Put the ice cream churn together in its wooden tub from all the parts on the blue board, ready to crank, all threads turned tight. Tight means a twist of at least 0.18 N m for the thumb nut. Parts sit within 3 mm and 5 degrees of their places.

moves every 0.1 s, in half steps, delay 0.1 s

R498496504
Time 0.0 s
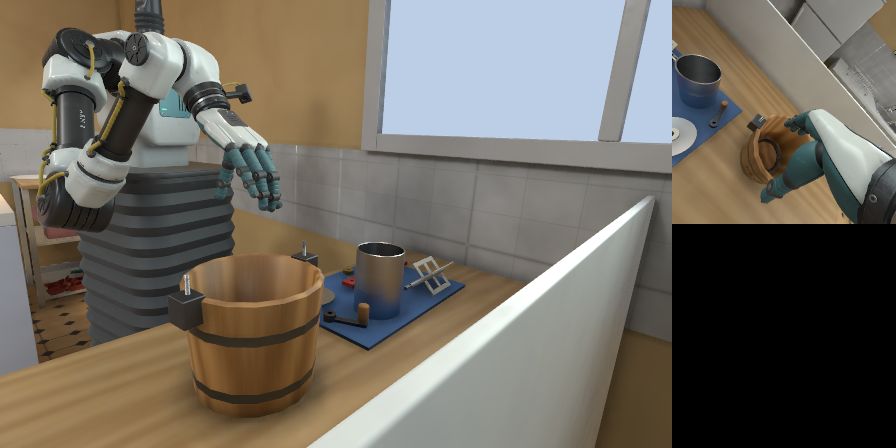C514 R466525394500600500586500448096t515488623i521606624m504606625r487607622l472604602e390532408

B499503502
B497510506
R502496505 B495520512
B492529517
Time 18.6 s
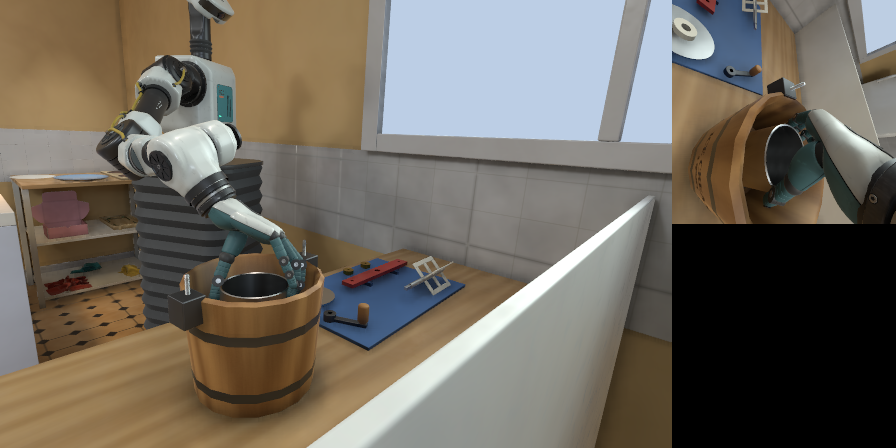C514 R476556373508594468598500522096t510485621i521596625m503595625r487590623l472593608e397510443

hold
R498498504t501506502i500495501m500495500r501495500
R498500504t501500500i500500501m500499500r500499500
Rt500498499i500502500m500502500r500502500l500502499
Rt499495497i500504500m500504500r500504500l500504498
Rt500493496i500512497m500517497r500516498l500512494
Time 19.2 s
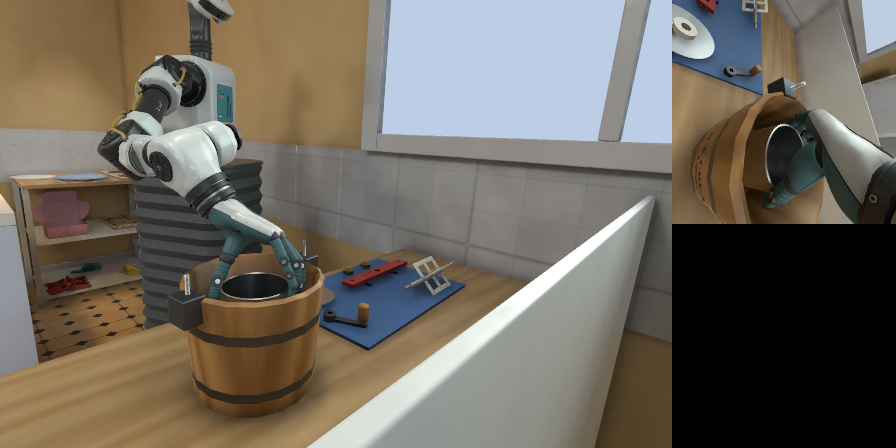C514 R476556373508594468598500522096t511483621i521597625m503596625r486591623l472593608e398510443

R498494504t505491494i500516494m501517496r501521495l500514492
R498484504t502497498i500511495m501512497r501516496
R497474503t505503502m501503499r501508497l500507495
R497460503t501507504
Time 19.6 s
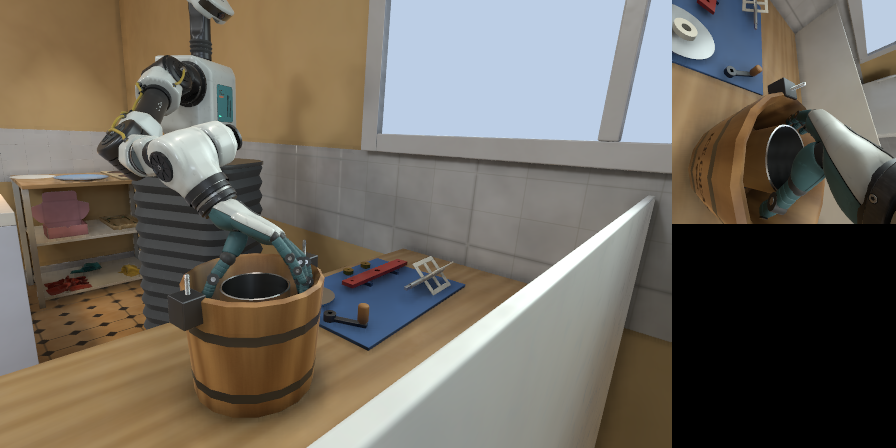C514 R476556374508594468598500522096t514474615i521612621m504613622r487611619l472607600e397510443

R498452504t502504502
R498446504t502502501r500501499
R499446502t500501500
R500454504t499500500
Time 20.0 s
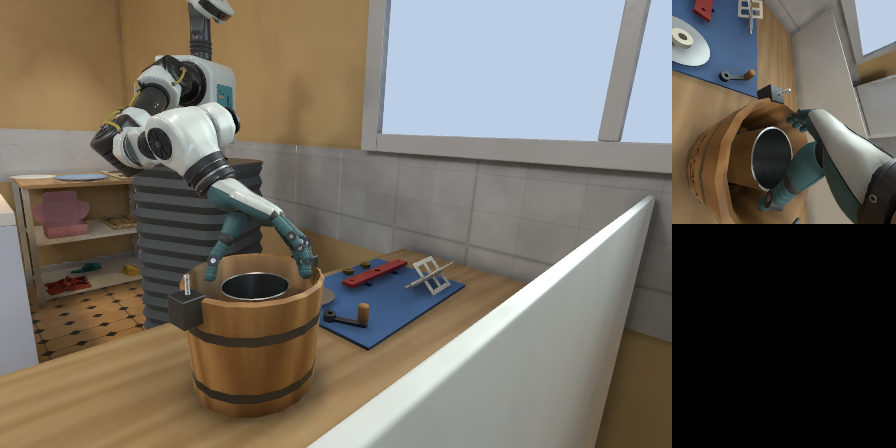C514 R475547374508594467598500522096t516480619i521613620m504613622r487613618l472610598e395507441

R500466504
R498482504t499500500
hold
hold
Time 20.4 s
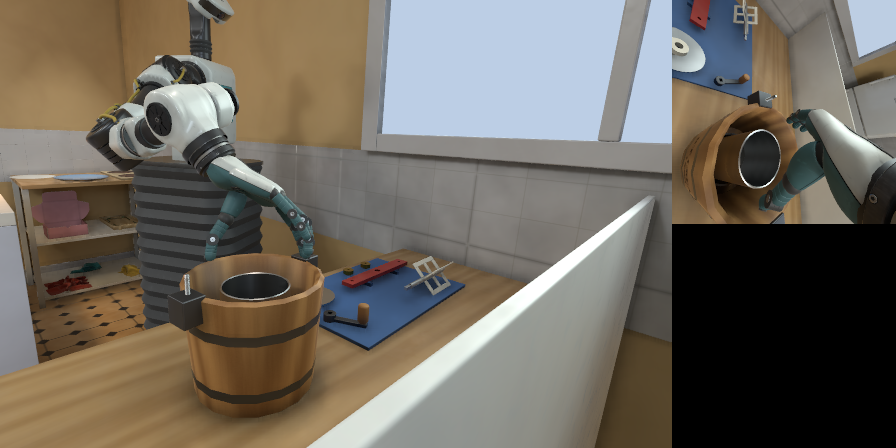C514 R475541374508594467598500522096t515481619i521613620m504613622r487614617l472610598e395505439

hold
Ri499499501m500499500
Rt500501501i498498502m500485501r500491502l500499501
Rt500504503i496495503m500454491r500461500l501482508
Rt500507504i495494503m501436465r502433476l505444502
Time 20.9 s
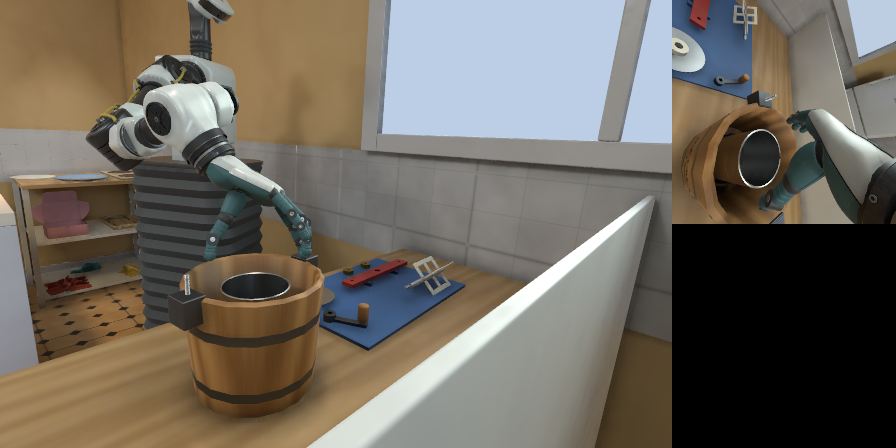C514 R475541374508594468598500522096t515481620i520612621m504603622r487607619l472609598e395505440

Ri496494502m502453457r503441451l507432475
Rm502479466r504470455l505454456
Rm501495485r501494476l503484464
Rm500498494l501499483
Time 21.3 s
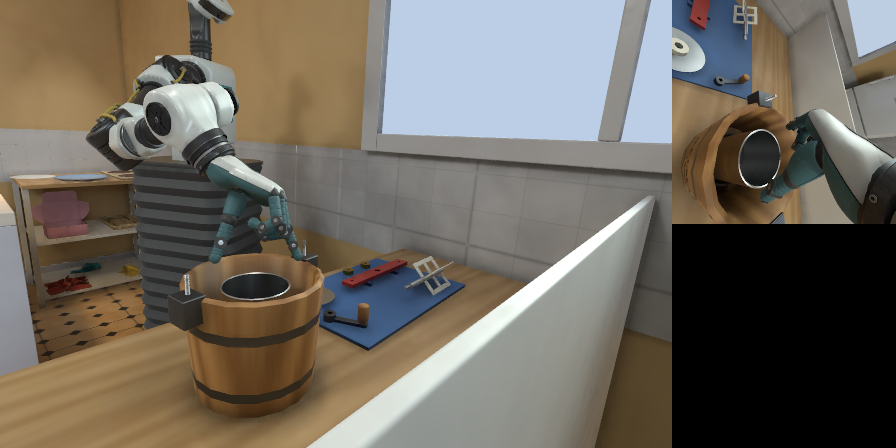C514 R475541374508594468598500522070t515488623i515602625m506544577r490540571l478539566e395505440

Rm500499497r500500495l501500494
Rr500500498l501500498
R503492508502502501500t500515501i500490500r500500497l500500498
R513488519504506500500t500516501i500488500
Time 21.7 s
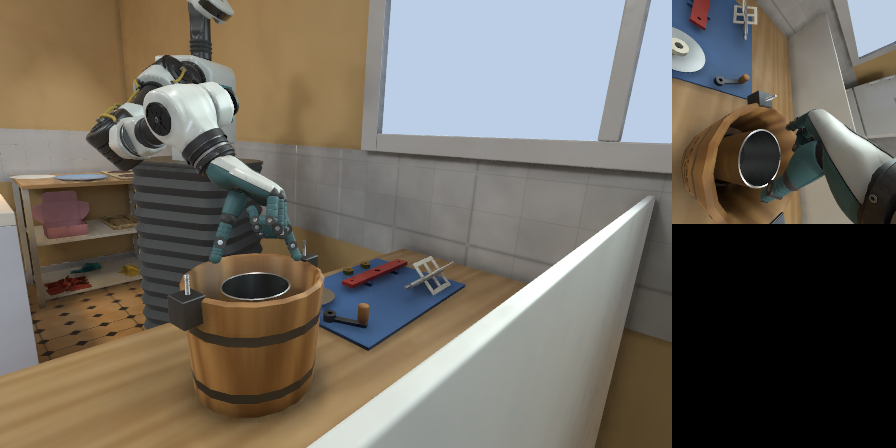C514 R476541374507594468598500522065t515492624i515600625m506544574r490540568l479539560e395505440

R528482535512512499500t500514501i500489500
R541478554518518499500t500512500i500489500
R555476571522526499500t500513500i500487500
R568484588527532499500t500512500i500488500
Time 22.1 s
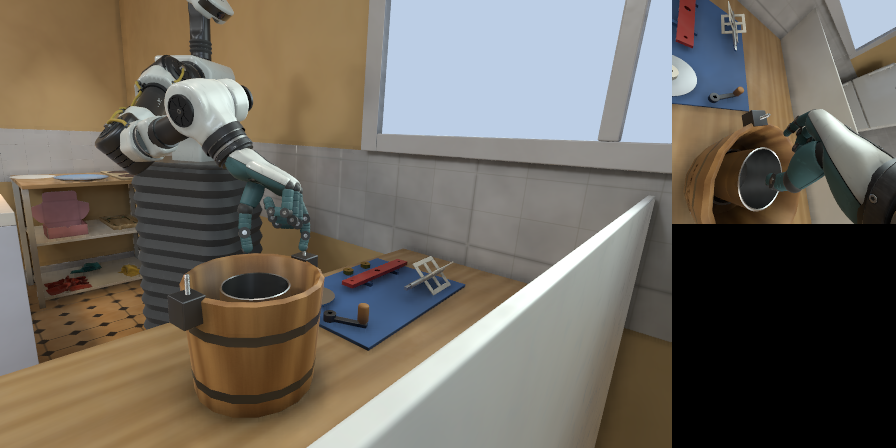C514 R482538382505597476599498512041t515508625i515585626m506543574r490540566l479539559e398507441

R576492594530534501500t500511500i500488500
R578504595530534501500t500509500i500488500
R580516594529536498500t500509500i500489500
R581530587527534495500t500508500i500494500
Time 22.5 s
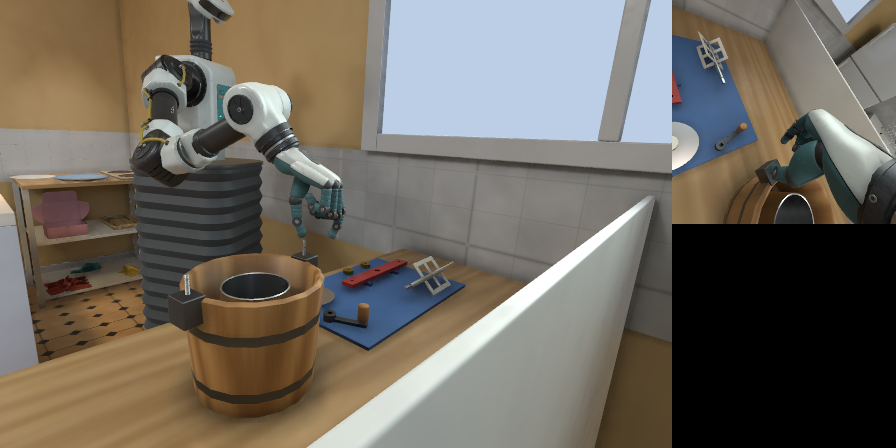C514 R498538400502600496599497488020t515522625i515569626m506543574r490540566l479539559e411514449

R582538581525532494500t500504500i500497500
R583544577524532491500t500501499i500497499
R582548575524532491500t500505498i500493498m500500499r500500499l500501499
R585554574522530490500t500502500i499500500m500501500r500501500l500501500
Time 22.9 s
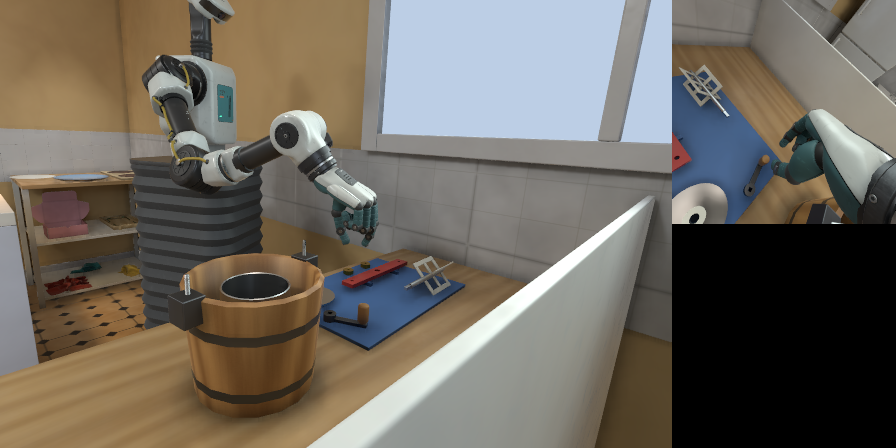C514 R515547417508599513593497465011t515527624i516564625m506543574r490540566l479539559e424521461

R583554573521530492500m500500501r500500501l500500501
R581554572520530489500t500499501m500500501r500500501
R578550571520528489500i500501500
R570548565518526490500r500500499
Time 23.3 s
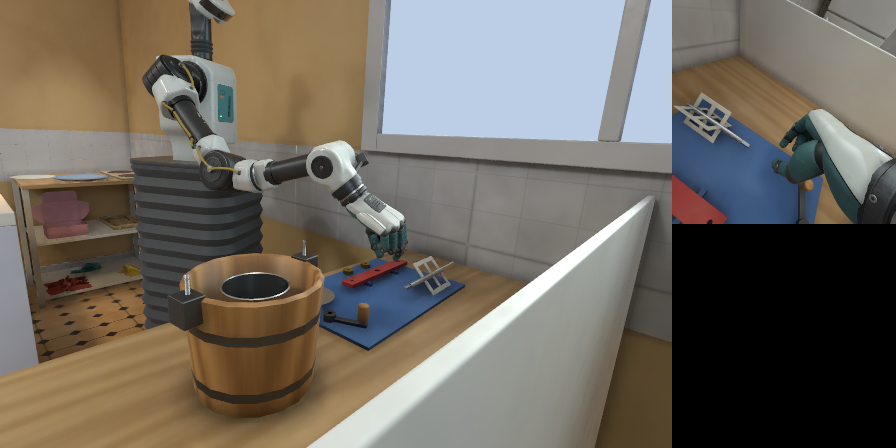C514 R533559431519595525584498445010t515529624i515564625m506544575r490540567l478539560e436523475

R557536552514522493500
R542528539510516493500
R524514524506510496500
R509506513
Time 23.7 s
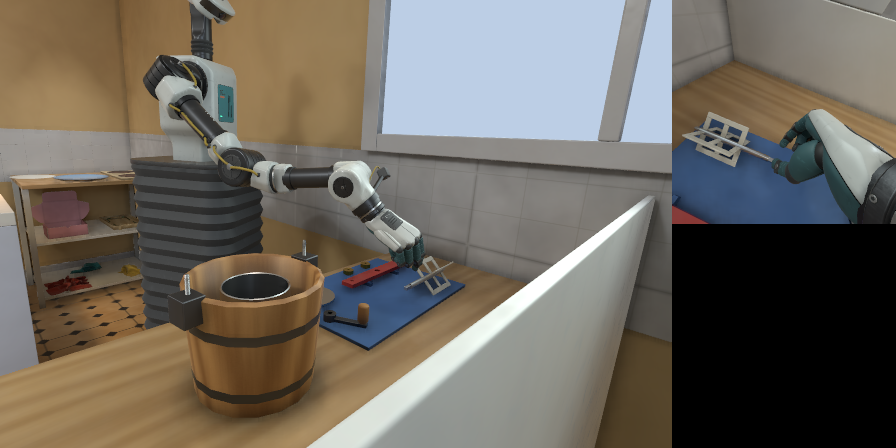C514 R545566441527591531575500434010t515529625i515564625m506544575r490540566l478539560e444521484

hold
hold
hold
R497504503500502500500
R498516504
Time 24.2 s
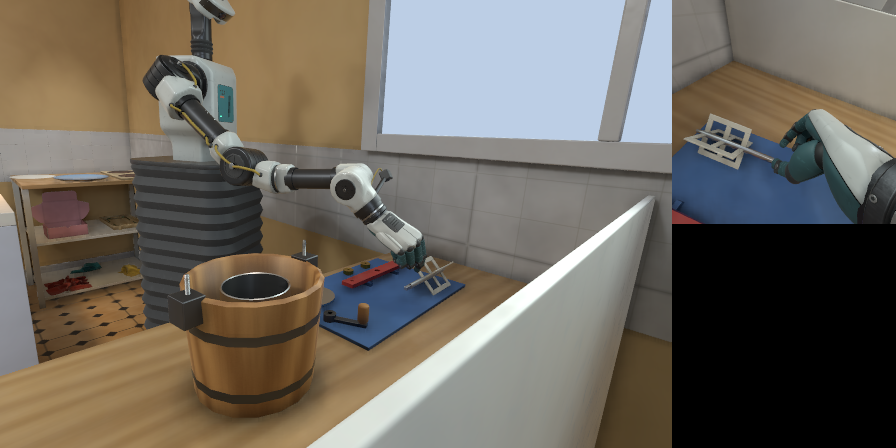C514 R545567442528591532575500434010t515529625i515564625m506544575r490540566l478539560e445520485

R498530504499502497500
R499536502
R497538503
R498532504
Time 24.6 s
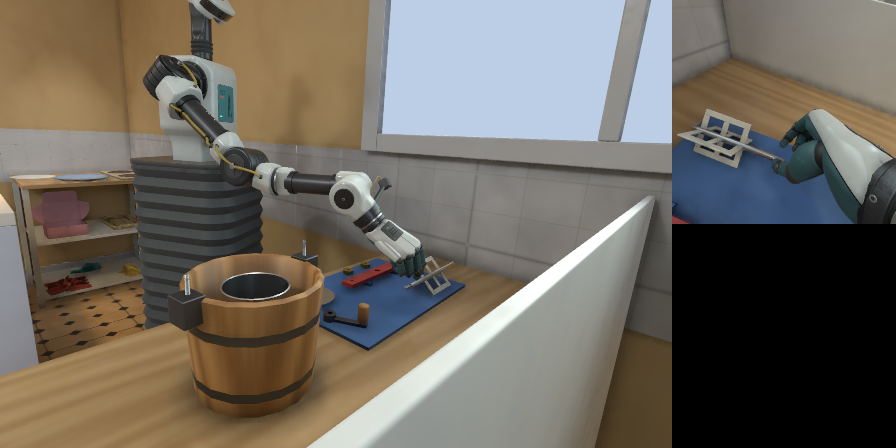C514 R545573442529591531574500433010t515529625i515564625m506544575r490540566l478539560e445520485

R498522504
R498516504
R499506502
hold
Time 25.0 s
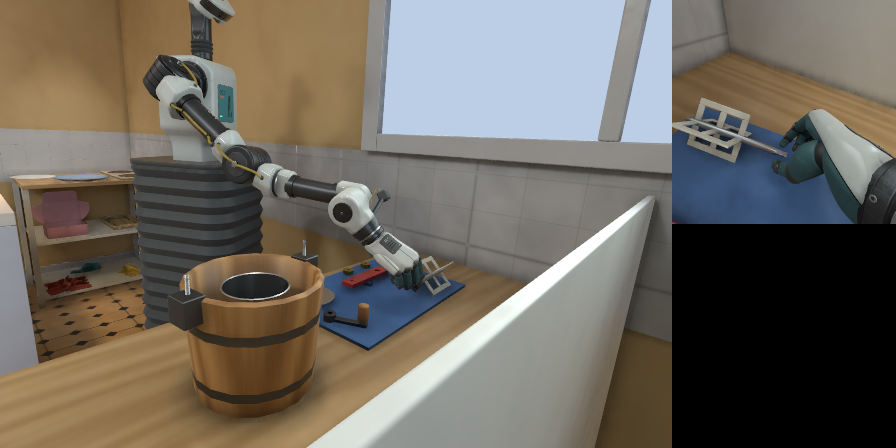C514 R545579442529591531574499433010t515529625i515564625m506544575r490540566l478539560e446519485

hold
hold
Rt500506500i500496500
R497494503
Rt500505500i501496500
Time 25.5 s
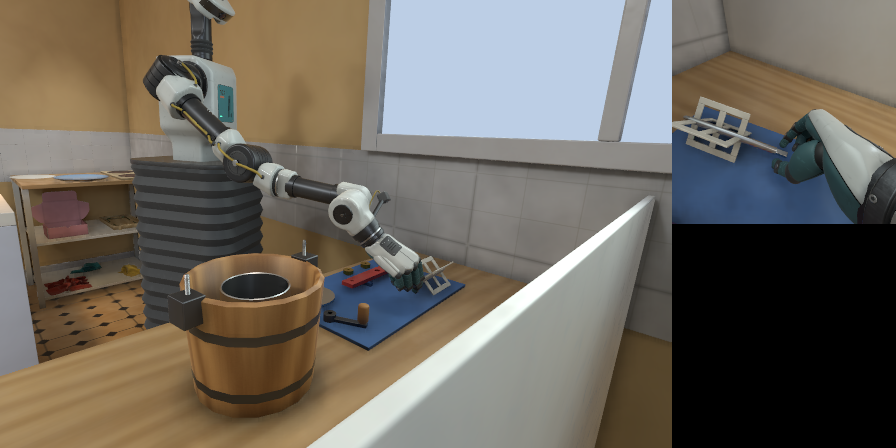C514 R546579442529591531574499433007t515532625i515563625m506544575r490540566l478539560e447518485

Rt500505500i501495500
Rt500505500
Rt500505500i500496500
Rt500501500i500499500
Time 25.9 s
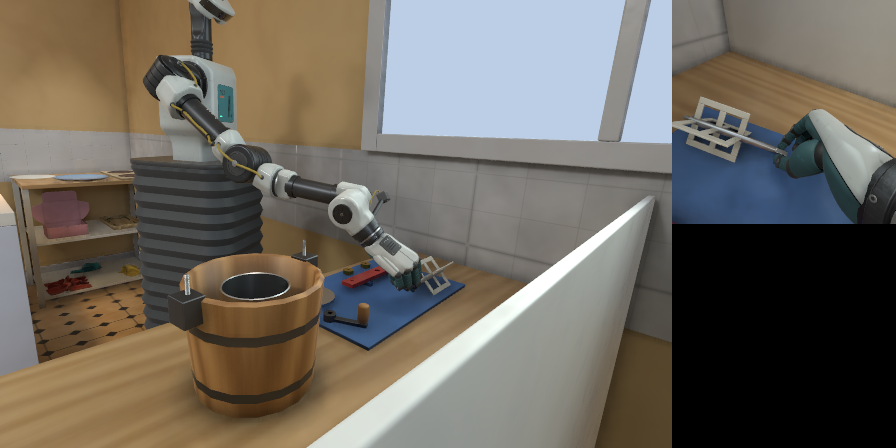C514 R545579442529591531574499433000t515537625i516558626m506544575r490540566l478539560e446519485

Rt500506498i501494498m500500499r500500499l501500499
Rt501511496i502489496m500500497r500500497l501500497
Rt501514494i502486494
Rm500500497r500500497l501500497
Rt501514495i502486495m500500497r500500497l501501497
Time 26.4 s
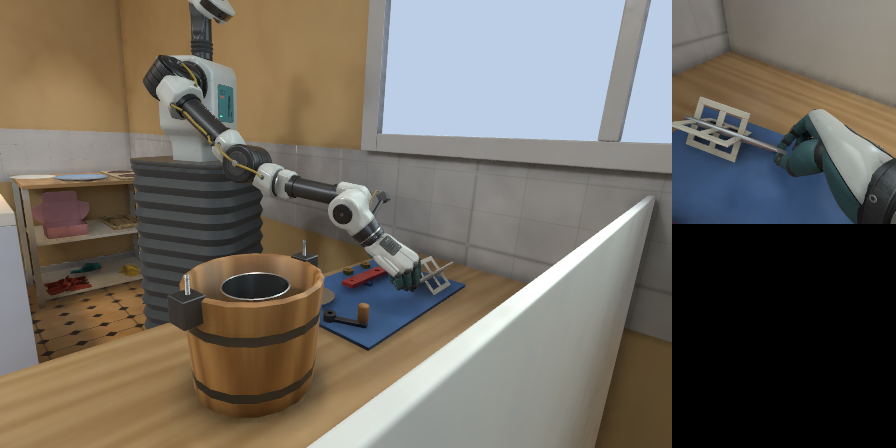C514 R545579442529591531574499433000t515538624i516556625m506544572r490540563l479539557e446519485

Rm500500497
Rm500500497r500500497l500500498
Rm500500497l500500498
Rm500500497r500501497l500500498
R498496504
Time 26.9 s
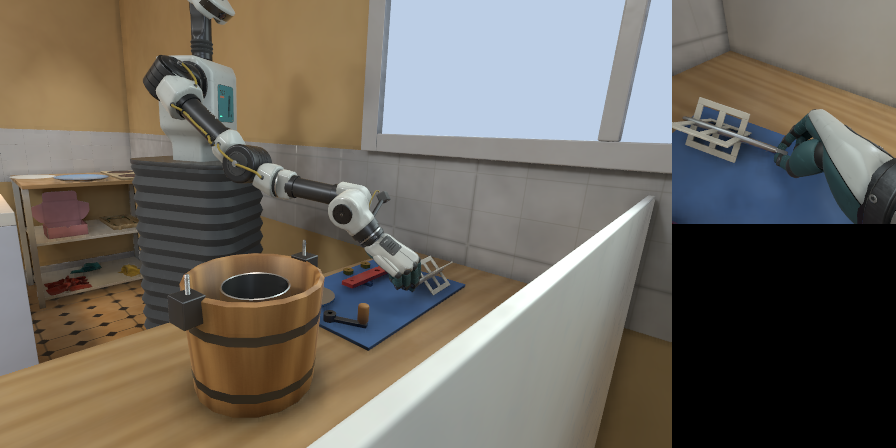C514 R545579442529591531574499433000t515538624i516556625m507544567r490540559l479540553e446519485

Rm500500497l500501498
Rm500500497r499501499
hold
Rm500501498r500501499l500501499
hold
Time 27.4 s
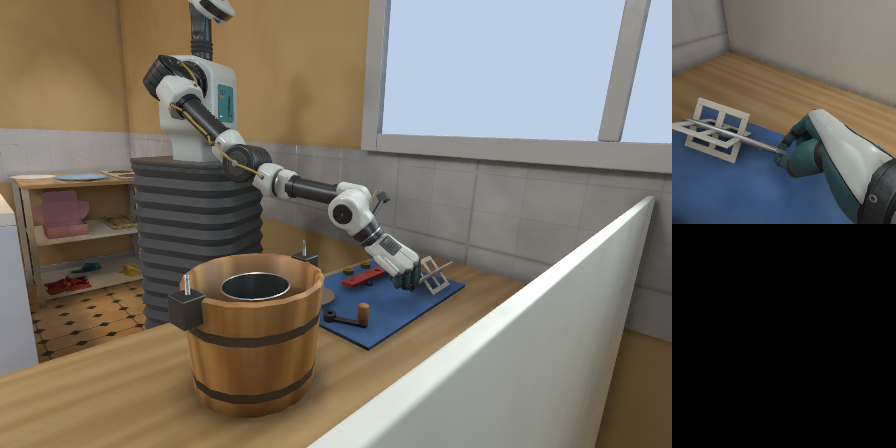C514 R545579442529591531574499433000t515538624i516556625m507545563r490542556l478541551e447518485

R498492504
R500484504r499501499
R501470507
R506456511
R511444518
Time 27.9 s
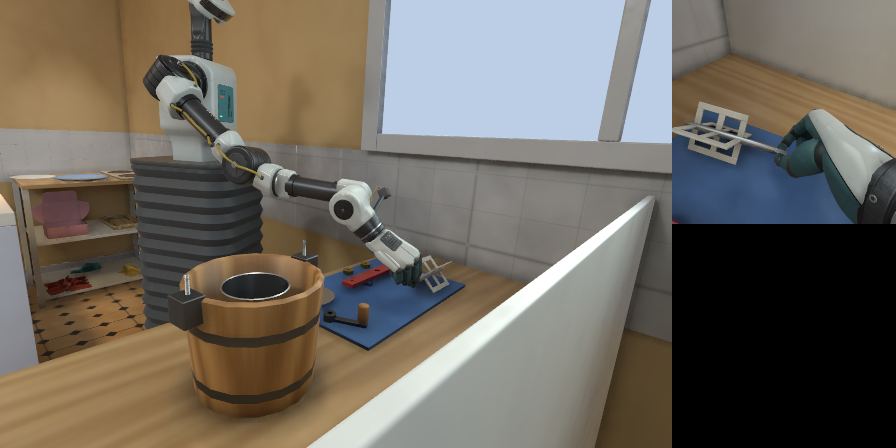C514 R546575443529591531574499433000t515538624i516556625m507545563r490543556l478542551e446520486

R519430526
R526422534
R534420542
R540426551
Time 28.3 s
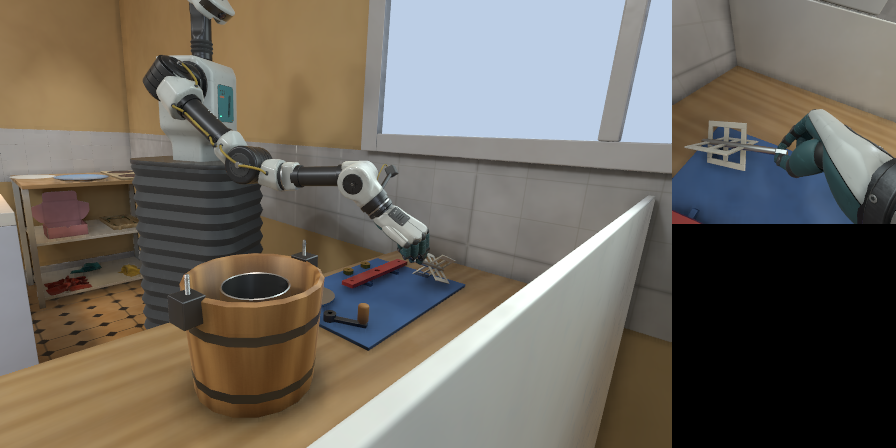C514 R550563447529591531574499432000t515538624i516556625m507545563r489543556l478542551e447519488

R547432556
R551442563
R552450565
R552456565
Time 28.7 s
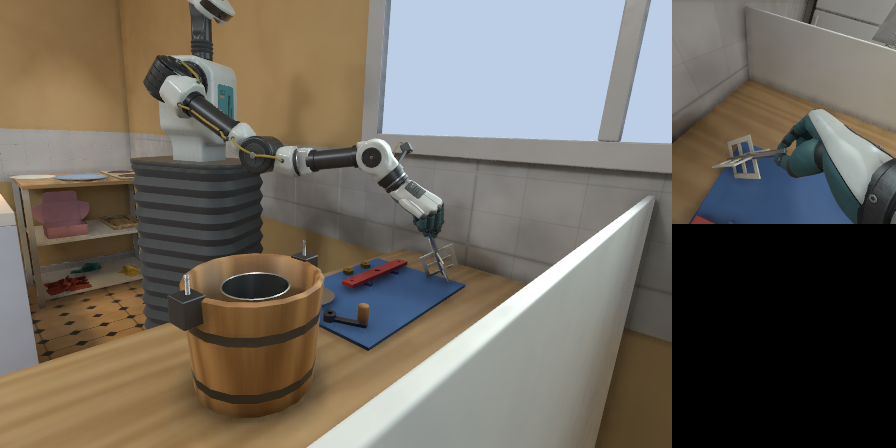C514 R562549460529591531574499433000t514539624i516556625m507545563r489543556l478542551e456510496

R547464556
R538472546
R525480536
R513488524
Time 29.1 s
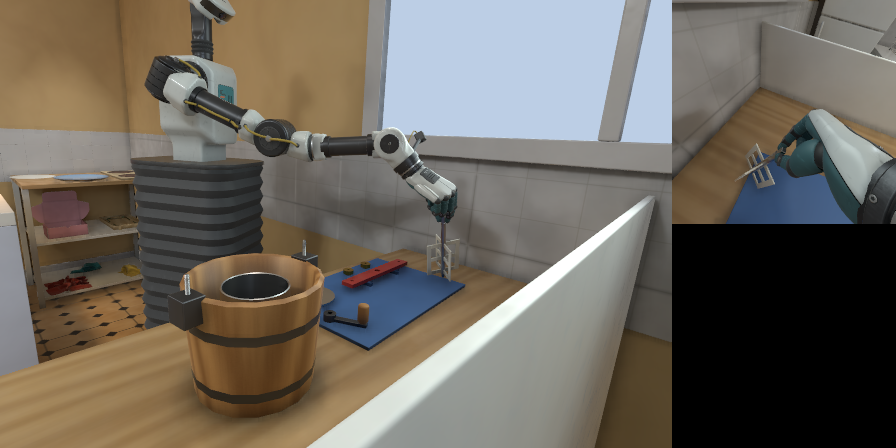C514 R570544469529591531574499433000t514539624i516556625m507545563r489543556l478542551e462502499

R506492511
R500492504t504514495
R497486501
R494474499
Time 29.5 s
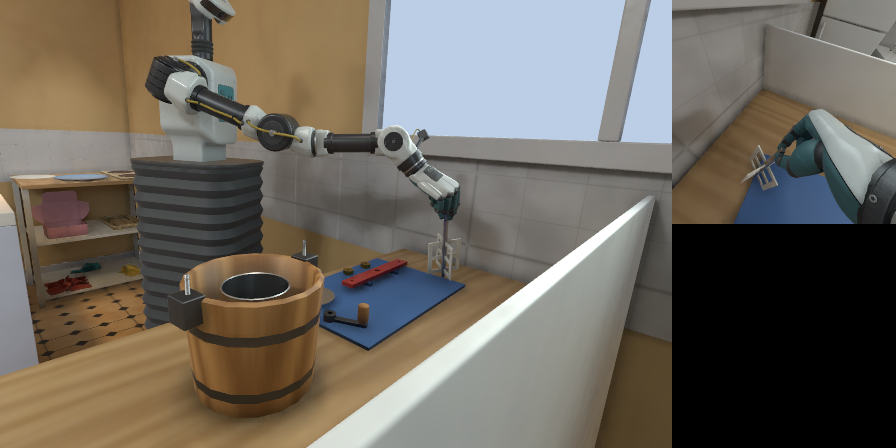C514 R572543471529591531574499433000t515539624i516556625m507545563r489543556l478542551e464498500

R490460493499502502500
R481448483496504505500
R472434470493506506500
R459426455492508507500
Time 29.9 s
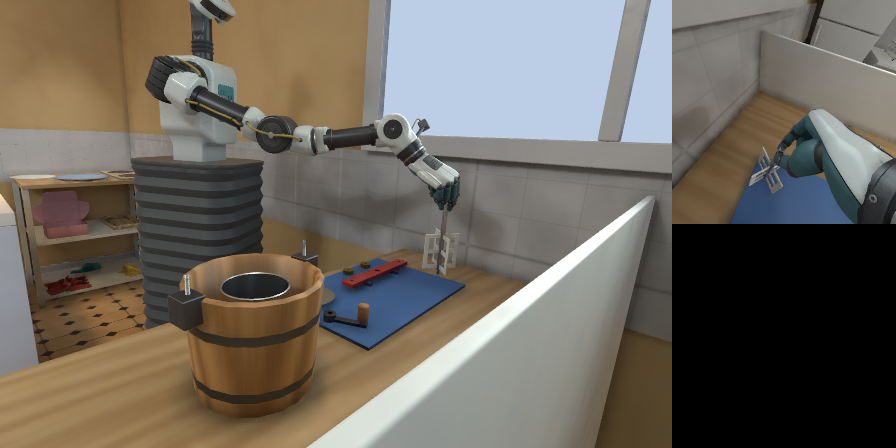C514 R569536468528592529573500431000t515538624i516556625m507545563r489543556l478542551e463499500

R448422441491510509500
R437426430491512511500
R428430421491514509500
R424434415492514507500
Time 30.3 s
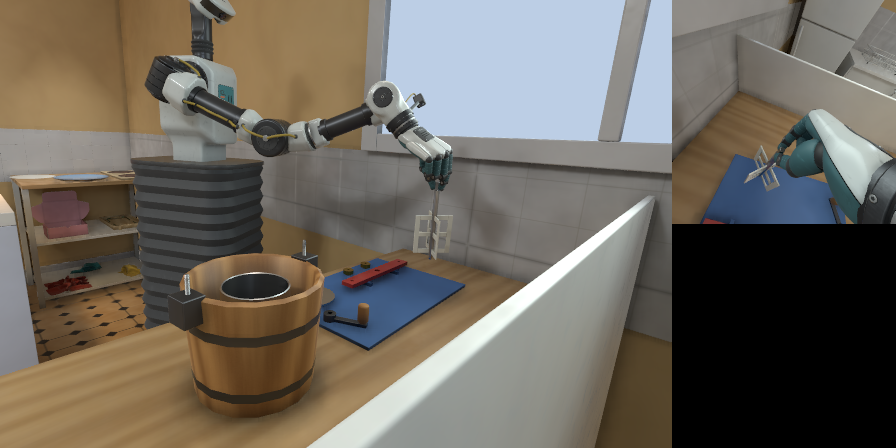C514 R558522455524595521567500426000t515538624i516556625m507545563r489543556l478542551e461502496

R422438412494514508500
R420442411495512506500
R418442410494512504500
R416446409494514504500
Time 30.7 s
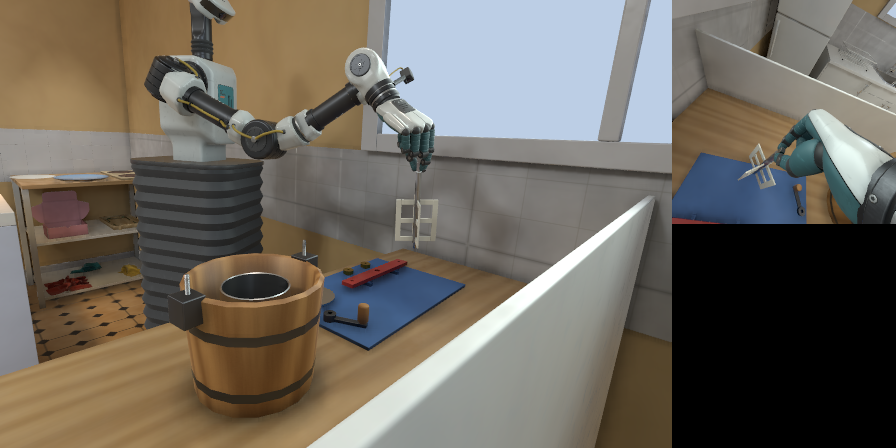C514 R542510436522596515560499420000t515538624i516556625m507545563r489543556l478542551e457503486

R417448412497514503500
R415448411497514503500
R415452411496512500500
R413454410494514499500
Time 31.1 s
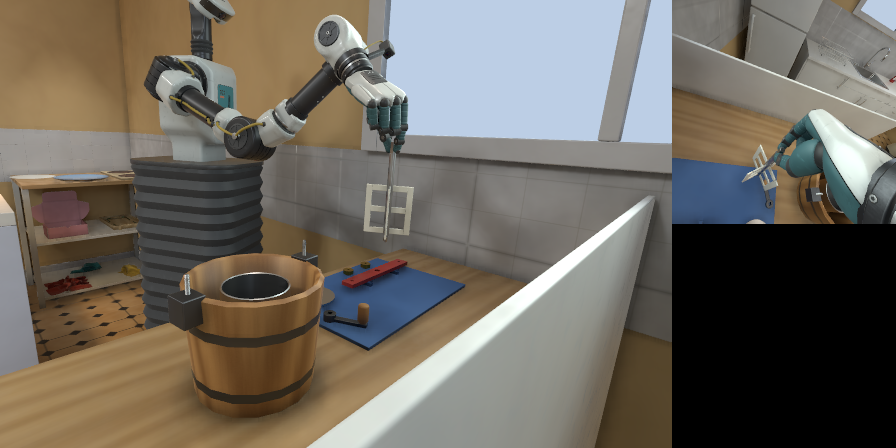C514 R525501418521597510552498414000t515538624i516556625m507545563r489543556l478542551e451503473

R411458411496514500500
R408462412496514500500
R407468414496514500500
R406476418497516501500
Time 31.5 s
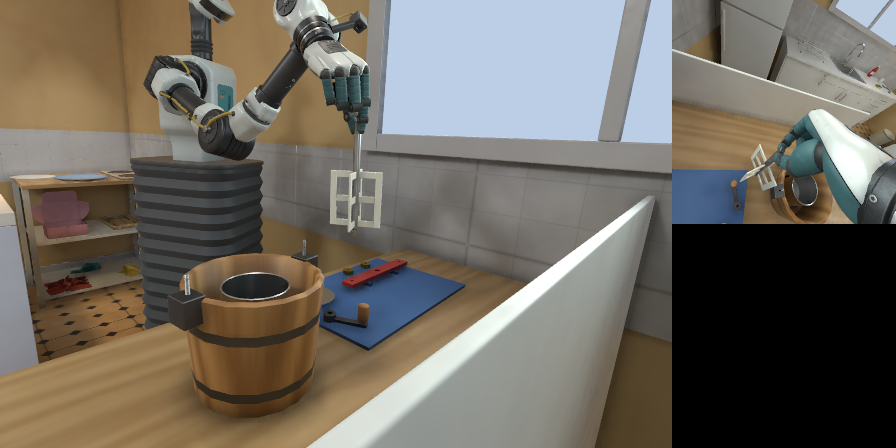C514 R507494399522597505543495410000t515538624i516556625m507545563r489543556l478542551e441501459

R403486419500518500500
R403502423502518501500
R406518431504516502500
R418530443504516500500
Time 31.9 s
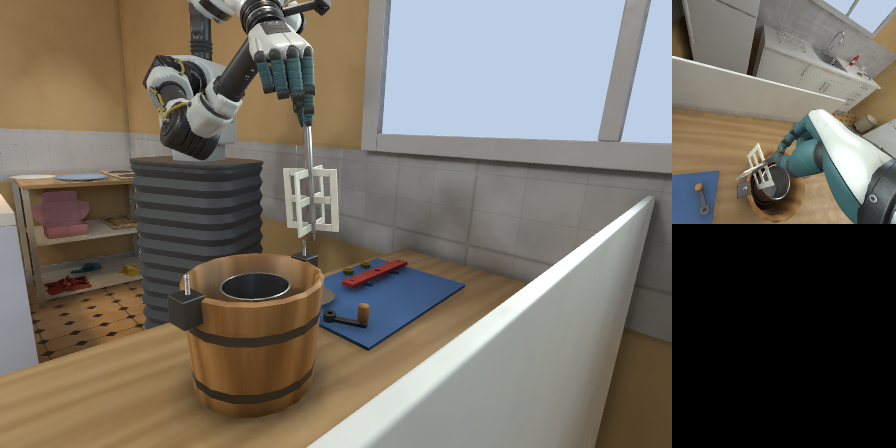C514 R488493382522598503532496405000t515538624i516556625m507545563r489543556l478542551e426500447

R432538456504514500500
R450542471504512500500
R466538482504508502500
R480530491
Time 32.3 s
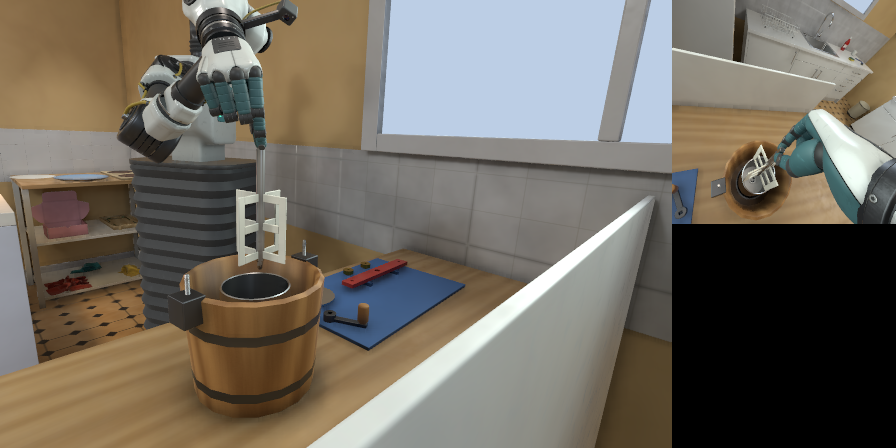C514 R475502373522597504523499403000t515538624i516556625m507545563r489543556l478542551e409501440

R490520498502502501500
R497510503
hold
hold
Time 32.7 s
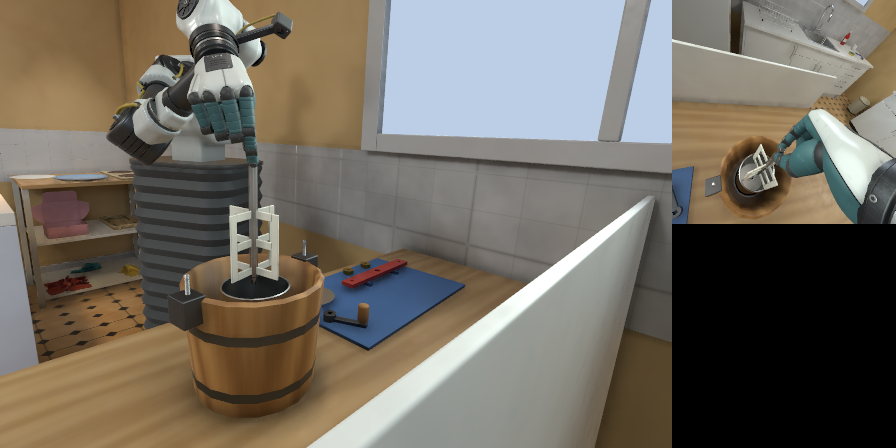C514 R473507372522597505522500402000t515538624i516556625m507545563r489543556l478542551e404502439

hold
R498496504
R501498503
R504500502
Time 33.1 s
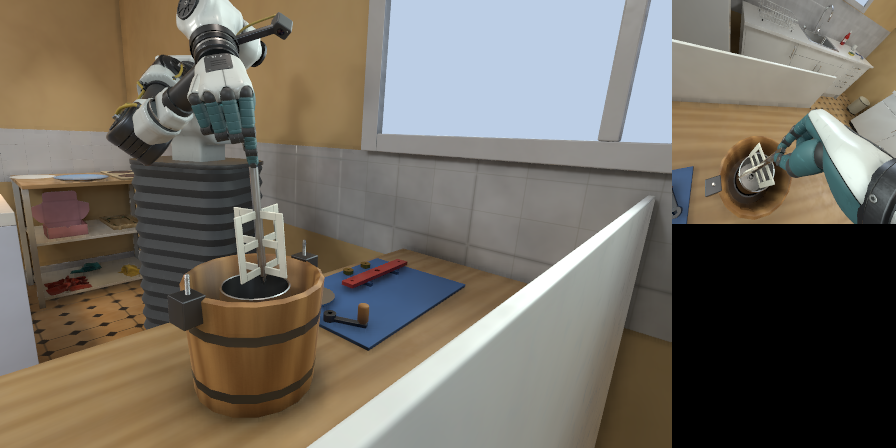C514 R473507372522597505522500402000t515538624i516556625m507545563r489543556l478542551e404502439

R505500502
R507502503
R507502503t502514495
R506502501
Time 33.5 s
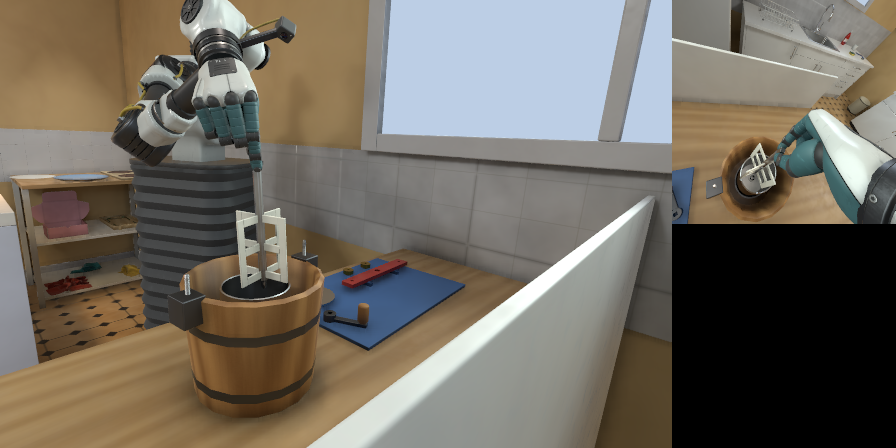C514 R475508372522597505522500402000t515538624i516556625m507545563r489543556l478542551e406502440

R506502501
R502504501
R495502502
R488500501
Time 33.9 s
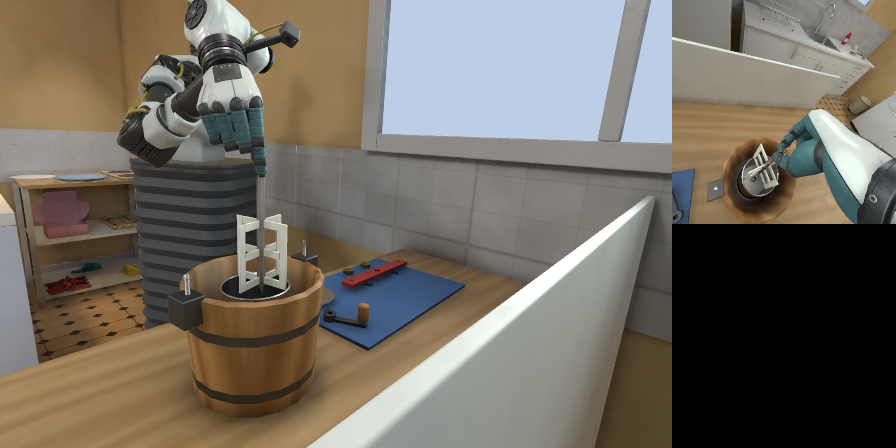C514 R476510371522598505522500402000t515538624i516556625m507545563r489543556l478542551e408503441

R488498501
R488498501
R487496500
R487496500
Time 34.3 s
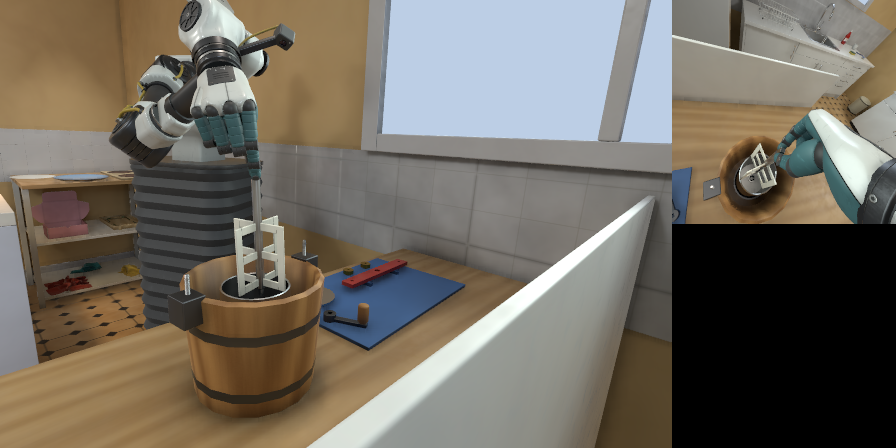C514 R474511371522597505522500402000t515538624i516556625m507545563r489543556l478542551e405503440

R487496500
R487494500
R487494500
R486496502
